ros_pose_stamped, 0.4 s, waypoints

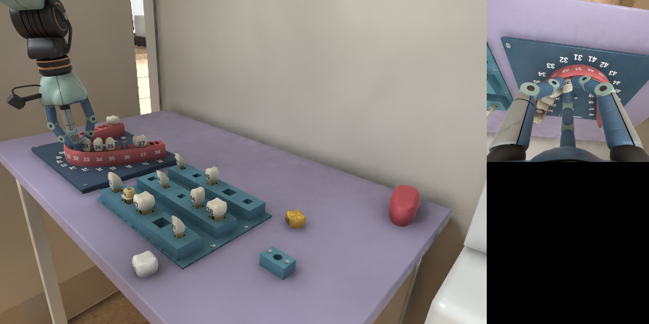R 365 232 65, 11 -3 -99, 40 91 2, 12, tips 0 -14 147, 13 7 147, -12 7 147. Base. Camera 94 -510 335, 68 62 -40, 68 -73 4
pose: {position: {x: 0.3647, y: 0.2321, z: 0.0654}, orientation: {x: 0.207, y: 0.977, z: -0.002, w: 0.054}}
gripper: {position: 0.0124}
thumb: {thumb_x: 0.0000, thumb_y: -0.0144, thumb_z: 0.1471}
index: {index_x: 0.0130, index_y: 0.0067, index_z: 0.1474}
middle: {middle_x: -0.0119, middle_y: 0.0066, middle_z: 0.1473}
base: {forward: 0.0000, left: 0.0000, turn_left: 0.000}

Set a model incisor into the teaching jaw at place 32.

pose: {position: {x: 0.3647, y: 0.2339, z: 0.0629}, orientation: {x: 0.207, y: 0.977, z: -0.001, w: 0.055}}
gripper: {position: 0.0000}
thumb: {thumb_x: 0.0000, thumb_y: -0.0120, thumb_z: 0.1458}
index: {index_x: 0.0098, index_y: 0.0050, index_z: 0.1454}
middle: {middle_x: -0.0096, middle_y: 0.0054, middle_z: 0.1458}
base: {forward: -0.0001, left: -0.0001, turn_left: 0.000}
